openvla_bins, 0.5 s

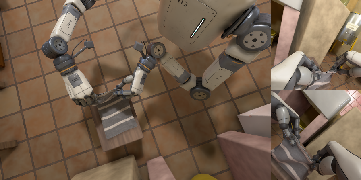R -166 37 558, 11 56 82, 53 67 -53, 0, tips 15 41 125, 22 53 126, 2 47 126, -13 47 121, -28 49 110. L -75 8 566, -85 32 42, -21 -94 27, 0, tips 15 -39 125, 21 -51 126, 4 -48 126, -12 -47 121, -27 -49 110. Camera 977, -1 -16 -99

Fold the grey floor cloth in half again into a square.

140 162 128 169 92 135 0 128 128 128 128 128 128 128 128 128 128 128 128 128 128 128 139 160 128 191 114 112 0 128 128 128 128 128 128 128 128 128 128 128 128 128 128 128
